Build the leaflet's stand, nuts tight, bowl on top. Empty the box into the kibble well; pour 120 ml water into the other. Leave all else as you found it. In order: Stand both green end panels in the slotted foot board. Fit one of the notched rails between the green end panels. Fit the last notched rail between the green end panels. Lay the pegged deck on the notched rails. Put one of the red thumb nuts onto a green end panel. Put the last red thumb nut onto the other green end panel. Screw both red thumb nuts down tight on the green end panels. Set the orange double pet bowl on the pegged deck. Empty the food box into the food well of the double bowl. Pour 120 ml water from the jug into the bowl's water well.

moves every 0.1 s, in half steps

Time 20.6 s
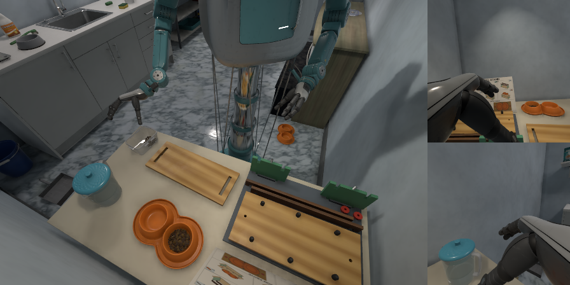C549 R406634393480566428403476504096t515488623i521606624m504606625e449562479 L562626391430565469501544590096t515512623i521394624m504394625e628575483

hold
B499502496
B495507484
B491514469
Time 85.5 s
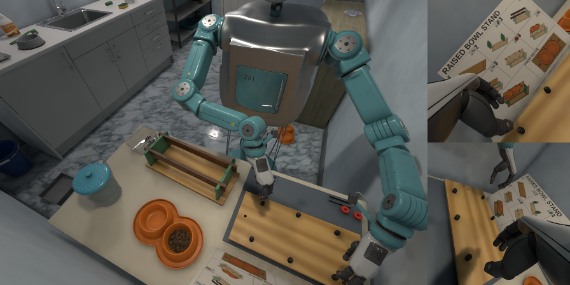C549 R538660327501600500524500403034t515523625i521571626m504572625e475610396 L585659267500600500559501581034t515478625i521429626m504429626e631616350

R529576487500494502500e539510492 L527574483
R509562493e522516502 L509562493
R500538500 L502536500
hold
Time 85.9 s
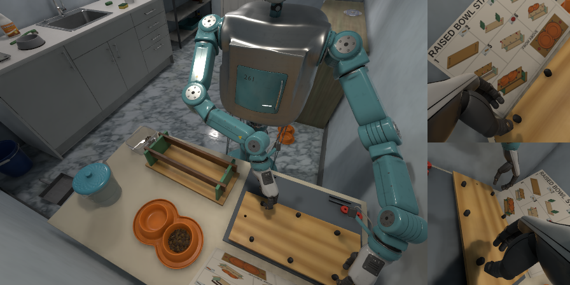C549 R542672325500600500527501404034t515523625i521571626m504572625e481613396 L589672265500600500559501581034t515478625i521429626m504429626e628619351

L500502500
hold
hold
R500528500500498498500t500503500i500497500m500497500 L498526500t500497500i500503500m500503500
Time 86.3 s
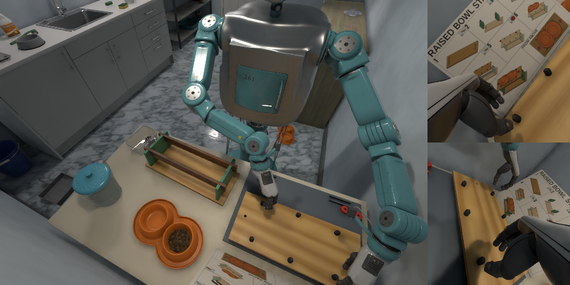C549 R542673325500600500526500404034t515523625i521571626m504572625e481613396 L589672265500600499559501581034t515478625i521429626m504429626e627619351

R500552500m500496500 L498552502502500500500t501494499i500503499m500502499
R500560500 L498560502t500497500i500503500m500502500
R500550500498500500500 L498550500t500495499i500503499m500502499
R500530500 L500528500t500491498i500506499m500503499
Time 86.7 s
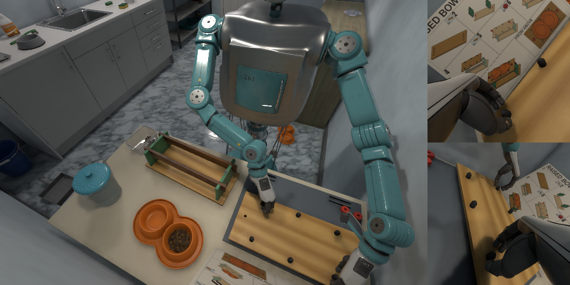C549 R542684325501600500527500404028t515525625i521568626m504568625e484618398 L588684265500600500559500581026t515473624i521432625m504431625e622621351

L500508500t500501500i501500500m500501500
Li500498501
hold
Rt500504500i500495500m500497500 Lt500499500i500502500m500502500
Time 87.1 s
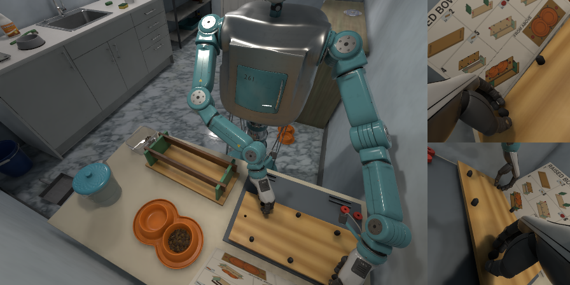C549 R542685325500600500527499404028t515525625i521568626m504568625e485618398 L588685265500600500559500581026t515473624i521433625m504432625e622621351

Rt500506500i500492500m500495500 Lt500496500i500505500m500505500
Rt500507500m500495500 Li500505500
Rt500507499i500492499m500494500 Lt500496500i500505500m500504500
Rt500507499i500492499m500494499 Lt500497500i500505500m500505500
